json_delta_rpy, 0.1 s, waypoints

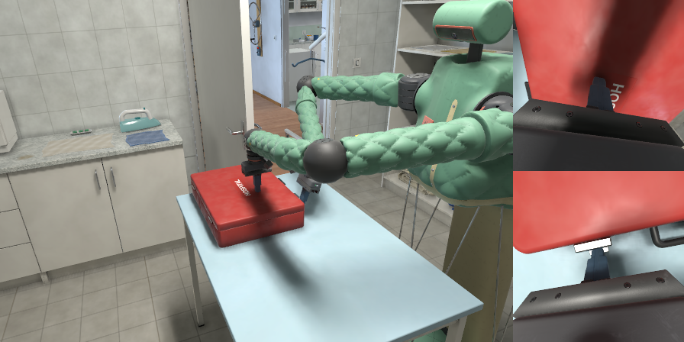R 543 -244 55, 33 6 -94, 17 -99 0, 0. L 715 -287 128, -1 0 -100, 99 17 -1, 0. Base. Camera 957 1034 808, -16 -90 -41, -98 20 -4

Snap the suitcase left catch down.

{"right": {"position": {"x": 0.6, "y": -0.1, "z": -0.5}, "rotation": {"roll": 0.5, "pitch": -0.4, "yaw": -0.1}}, "left": {"position": {"x": -0.4, "y": 29.7, "z": -1.1}, "rotation": {"roll": -0.6, "pitch": -0.4, "yaw": -0.1}}, "base": {"forward": 0.2, "left": 0.5, "turn_left": 0.0}}
